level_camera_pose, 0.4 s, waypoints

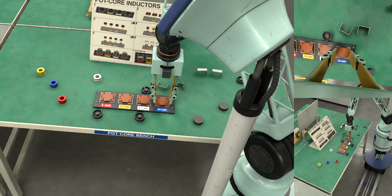R 115 1026 972, 0 100 0, 100 0 -6, 55. Base. Camera 1065, 3 73 68, 100 -5 0
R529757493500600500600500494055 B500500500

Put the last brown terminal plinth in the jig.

R529757493500600500600500494070
